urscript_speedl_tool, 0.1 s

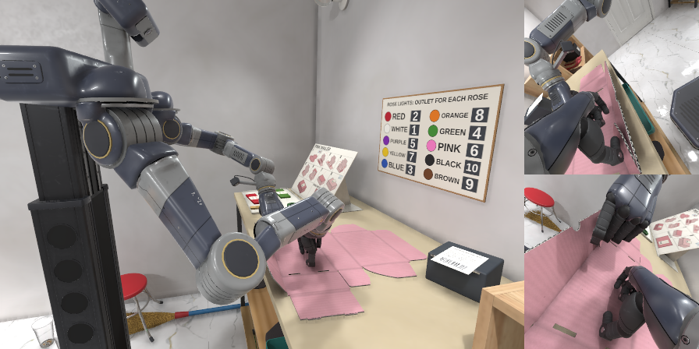R 120 415 713, 1 100 0, -12 0 99, 30, tips 16 16 107, 16 77 107, 6 44 74, -10 40 66, -21 39 60. L 11 371 788, 0 100 0, -25 0 97, 29, tips 16 -16 107, 16 -78 107, 6 -44 74, -10 -40 66, -21 -39 59. Base. Camera 414, 0 21 98, 100 2 0

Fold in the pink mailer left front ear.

speedl(in_tool([0.000, 0.000, 0.000, 0.00, 0.00, 0.00]), a=5) # right
rq_move(175) # right
set_thumb([0.000, 0.000, 0.000]) # right
set_index([0.000, 0.000, 0.000]) # right
set_middle([0.000, 0.000, 0.000]) # right
set_ring([0.000, 0.000, 0.000]) # right
set_little([0.000, 0.000, 0.000]) # right
speedl(in_tool([0.009, -0.014, -0.017, 0.04, 0.00, 0.20]), a=5) # left
rq_move(178) # left
set_thumb([0.000, 0.000, 0.000]) # left
set_index([0.000, 0.000, 0.000]) # left
set_middle([0.000, 0.000, 0.000]) # left
set_ring([0.000, 0.000, 0.000]) # left
set_little([0.000, 0.000, 0.000]) # left
set_base([0.000, 0.000, 0.00])
